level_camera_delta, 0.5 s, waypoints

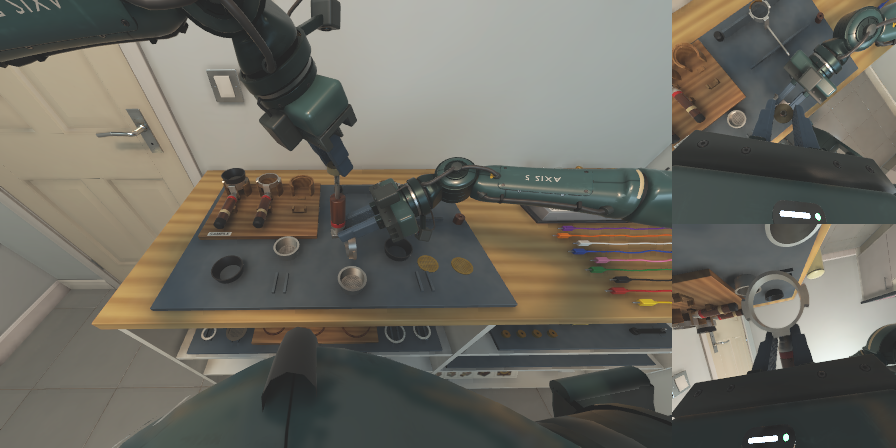R 16 304 296, -89 43 -14, 15 0 -99, 20. L 0 162 295, 39 87 32, 65 -1 -76, 25. Base. Camera 456, 0 70 72, 100 0 0

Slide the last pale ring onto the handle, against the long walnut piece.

R500499500500500500480 L500512499500500500475 B500500500
